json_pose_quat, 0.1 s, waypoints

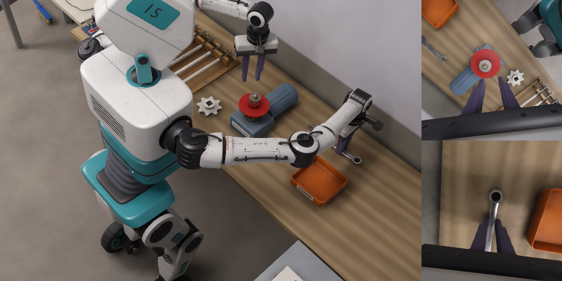R 594 -407 13, 0 0 -100, -100 -6 0, 19. L 429 -90 236, -2 2 -100, -85 53 3, 34. Base. Camera -497 -899 1495, 41 44 -80, 75 -66 2
{"right": {"position": [0.594, -0.407, 0.013], "rotation": [0.001, -0.728, 0.686, 0.000], "gripper": 0.019}, "left": {"position": [0.429, -0.090, 0.236], "rotation": [0.004, 0.484, -0.875, -0.013], "gripper": 0.034}, "base": [0.000, 0.000, 0.000]}

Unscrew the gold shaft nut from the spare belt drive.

{"right": {"position": [0.595, -0.406, 0.014], "rotation": [0.001, -0.728, 0.685, -0.001], "gripper": 0.000}, "left": {"position": [0.424, -0.104, 0.227], "rotation": [0.000, 0.396, -0.918, -0.002], "gripper": 0.033}}
